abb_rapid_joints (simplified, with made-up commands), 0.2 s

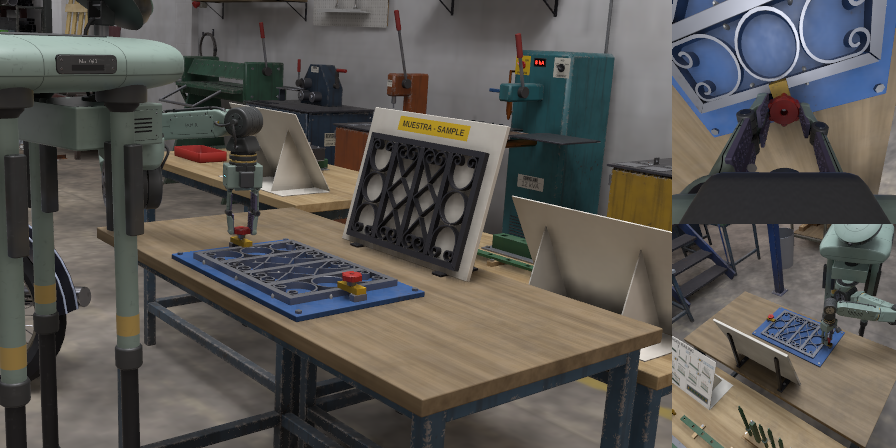R joints -64 97 69 140 -111 -98 43, 514 -37 910, 0 0 -100, -85 52 0, 37. Torso joints 618. Base. Camera -885 -1420 1359, 77 60 -22, 63 -78 4
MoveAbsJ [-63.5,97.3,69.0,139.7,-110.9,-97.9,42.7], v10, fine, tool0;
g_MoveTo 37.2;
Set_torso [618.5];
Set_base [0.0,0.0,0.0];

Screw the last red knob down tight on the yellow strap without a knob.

MoveAbsJ [-63.0,97.2,69.1,139.4,-111.4,-98.0,69.3], v10, fine, tool0;
g_MoveTo 1.4;
Set_base [-0.1,-0.1,0.0];
